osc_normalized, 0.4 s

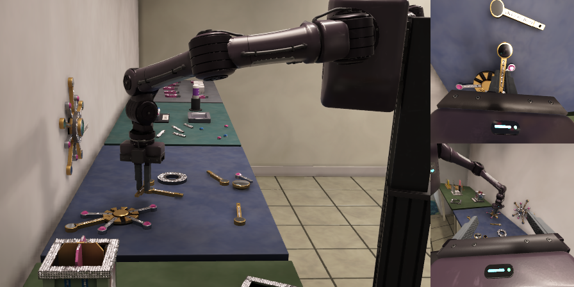R 330 -345 398, 41 91 -7, 85 -35 39, 110. L 577 204 69, -1 0 -100, -99 -14 1, 10. Base. Camera 36 1344 539, 28 -92 -27, -96 -29 3

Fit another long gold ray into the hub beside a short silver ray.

[0.002, -0.003, -0.001, 0.000, 0.000, 0.000, -1.00, 0.167, -0.042, -0.209, -0.004, -0.004, -0.225, 1.00, 0.000, 0.000, 0.000]
